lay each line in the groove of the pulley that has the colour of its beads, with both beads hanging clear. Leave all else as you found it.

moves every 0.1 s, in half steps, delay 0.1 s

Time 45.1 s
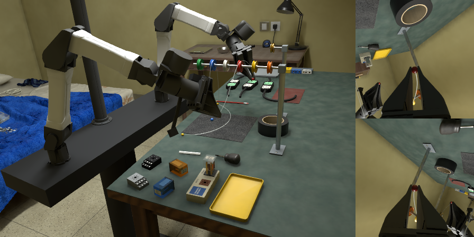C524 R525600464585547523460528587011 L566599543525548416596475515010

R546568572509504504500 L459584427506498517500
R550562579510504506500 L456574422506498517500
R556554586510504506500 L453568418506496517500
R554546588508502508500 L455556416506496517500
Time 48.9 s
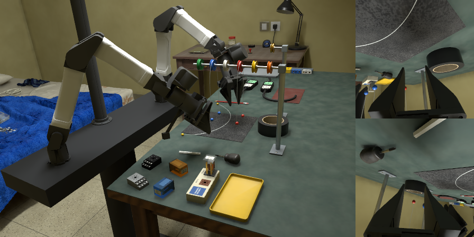C524 R513627501570568522464508593036 L550624555523577440593501537036

R417528590491508516500 L467522612523482513500
R423528588491510516500 L469522613523482513500
R430528591492508518500 L470520615525480513500
R437526585493508522500 L469518619526480515500
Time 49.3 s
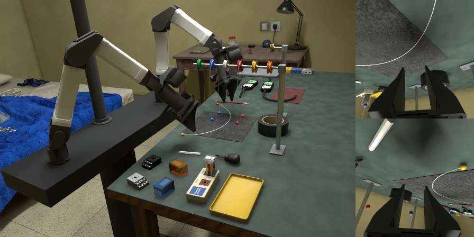C524 R501631517565575516468508594036 L546627574522586454588502547036

R447522577494508528500 L465518622526478517500
R463516565497506531500 L464522625527478519500
R477510554501504534500 L466526626527480519500
R488512537503504532500 L473534612522482516500
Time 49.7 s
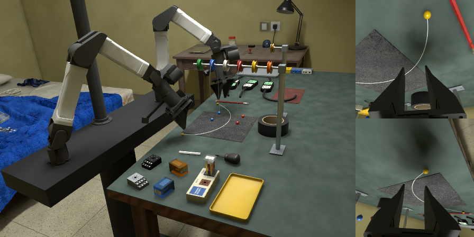C524 R494634528552585512470505595036 L542630594520593470582501558036

R498518521504504526500 L478544589517486513500
R500520510502502518500 L483540555512490508500
R500516502 L488528529507496505500
hold
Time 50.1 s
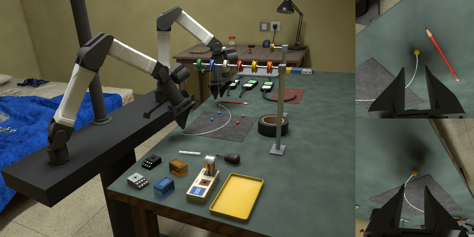C524 R493636531542590513470500595036 L540636605517596479578500563036

R503506497
hold
R501520496 L498518509
R498542492499500504500 L499536513500500502500
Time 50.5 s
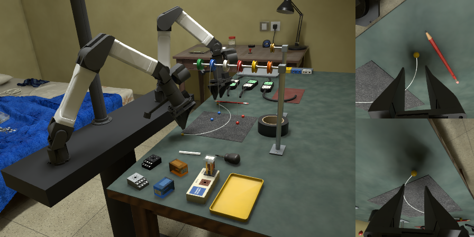C524 R494636531542590513470500595036 L540636606517596479578500563036

R498552492 L499544513
R494552493498498502500 L498542511
R494542493 L497532507
R496534493 L497526505
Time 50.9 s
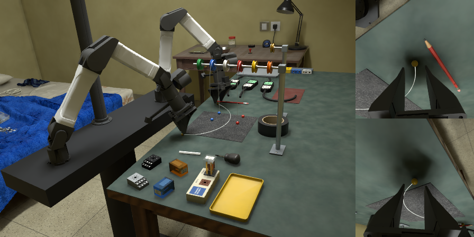C524 R494642530542590513470500595036 L540642607517596479578500563036

R497528495 L497522503
R495526495 L496518501
R495522495 L494514501
hold
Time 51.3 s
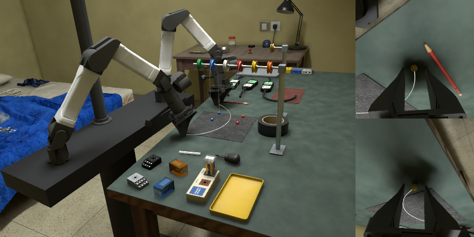C524 R494644530542590513470500595036 L540644607517596479578500563036

hold
hold
R495516497500500502473 L496506501498500500473
hold
hold
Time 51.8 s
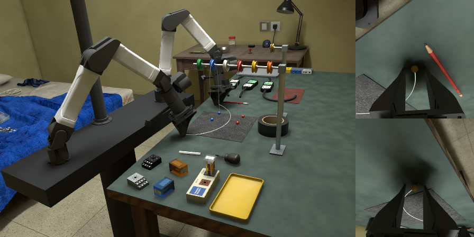C524 R494644531542590515469499595012 L540644607517596479578500563013

R495516489497500503500 L498506500500500500497
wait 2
R493510487 L498500500
R485490479496500501500 L502480500497500497500
R474462467494500499500 L504456499496502493500
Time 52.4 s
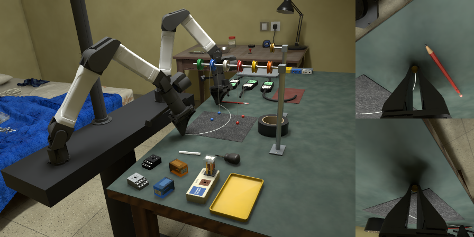C524 R494644531542590515469499595011 L540644607517596479578500563010

R463426455494498493500 L510430492497504486500
R463394451495498487500 L520412487498506480500
R465376450498498482500 L523404485497508476500
R465374452498498482500 L521402483496510474500
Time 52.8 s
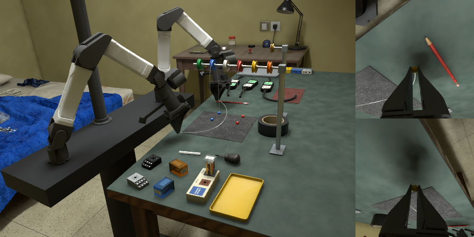C524 R488633524545589512468503595011 L540634606522595477579496562010

R463378451496498482500 L516404480494512475500
R461382451497498484500 L514404479495510477500
R468374456497498484500 L513402477495510477500
R477364460498498482500 L513400477497510476500
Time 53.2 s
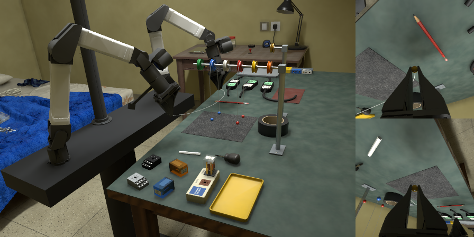C524 R483612518554583513467506594011 L543620603533590473581488558010

R481360461499498484500 L511398475497508476500
R484354463500496482500 L509396474495508479500
R484352463500498482500 L506394470495508477500
R484354463500498482500 L503392467495508477500
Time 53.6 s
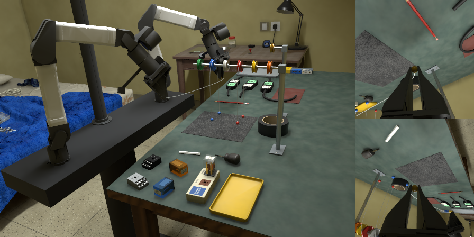C524 R479588511561578514466510594011 L544602599544585469581478555010

R486358462500496484500 L502392461495508477500
R493366457499496484500 L507388458496508474500
R511382446499496484500 L522386450496508470500
R531400434497496484500 L534388441497508466500
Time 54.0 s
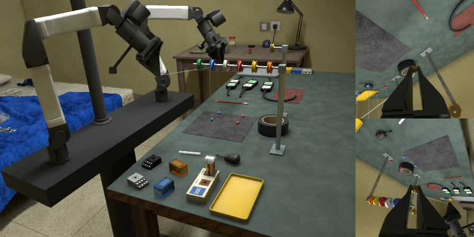C524 R479567505567572515465513593011 L546585592554577465579468551010

R556418420498496482500 L547406432496508470500
R577438413498496480500 L556424426496508472500
R586464407498496482500 L564440427496506474500
R592482404498496482500 L568452426496506474500
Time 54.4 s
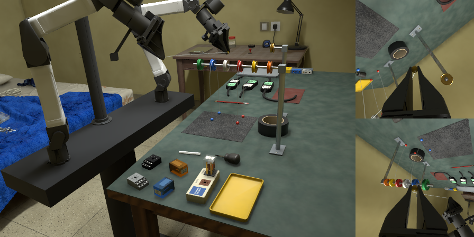C524 R488556493574565516465517592011 L552573582562568461577459549010

R594492404498496482500 L568460426496506474500
R594498404498496482500 L568464426496506474500
R594500404498496482500 L568468426497506476500
R595504401498496482500 L570468425497506476500
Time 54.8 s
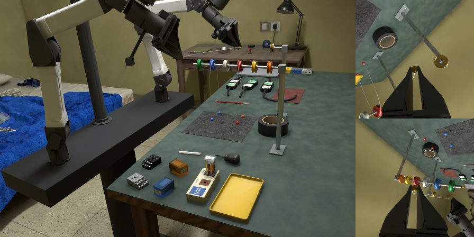C524 R502556478579559517464521591011 L563568570569559457573450547010

R597506401496498482500 L570468425495506477500
R599508403496498482500 L568468426494506475500
R601512402496496482500 L567470424494508475500
R598514405498496482500 L566476426497508476500
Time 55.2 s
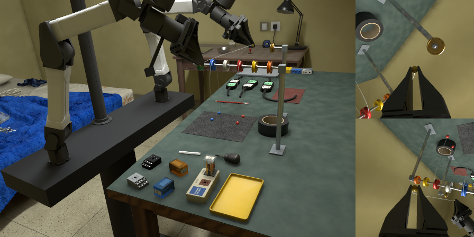C524 R518557462583552518465525590011 L574564558574549453568442545010

R586518414499498484500 L560482436497506478500
R571518429497498488500 L549488450498504482500
R545512453498498492500 L532490468
hold
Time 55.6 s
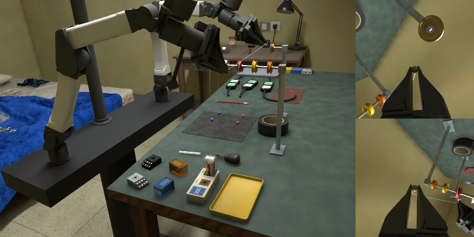C524 R530561450586547519465528589011 L582562548576541449563436544010

hold
R510496492
hold
hold
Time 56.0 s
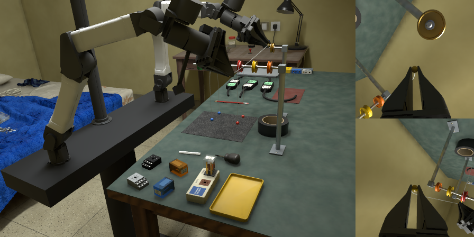C524 R532561448587546519465528589011 L583562547576540449563436544010

hold
R495504503 L495500503
R486512509 L484510510499500496500
R482518510 L478520511
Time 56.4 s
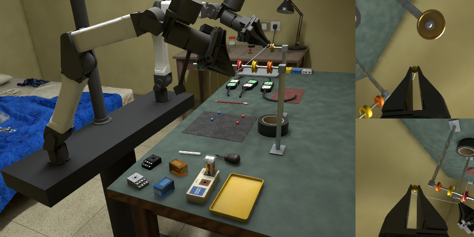C524 R532562449587546520465529589011 L582563548576539449563436544010

R485514507 L481518508
L491506504
R495488505
hold
